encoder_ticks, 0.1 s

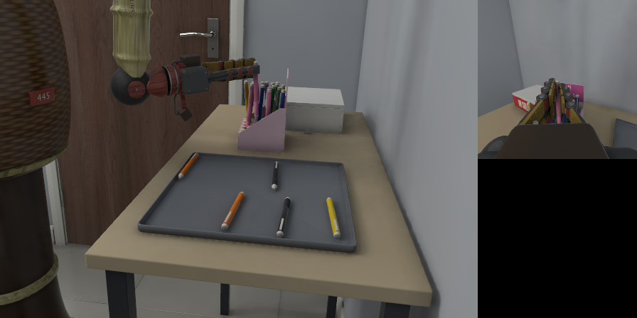R joints -20 32 83 69 -32 -97 -1, 508 324 187, 63 78 7, 78 -63 -2, 9. Torso joints 418. Base. Camera 893 -656 347, -36 87 -34, 92 39 2
1825,2413,2992,2829,1688,942,2039,9,418,0,0,2048

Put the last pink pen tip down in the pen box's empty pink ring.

1823,2441,2988,2805,1690,942,2039,0,418,0,0,2048
